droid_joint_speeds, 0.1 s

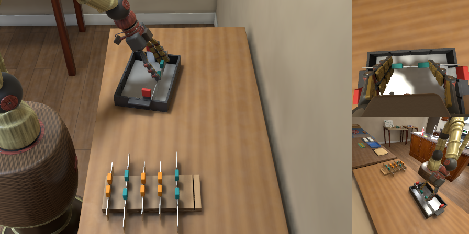R joints -35 -13 48 98 -42 33 83, 531 224 88, 48 -11 -87, -26 -97 -2, 90. Torso joints 136. Camera 499 -1035 1121, 5 70 -72, 100 -8 -1

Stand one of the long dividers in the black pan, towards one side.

[0.00, 0.03, 0.09, -0.03, -0.09, -0.06, 0.11, 0.42, 0.000]
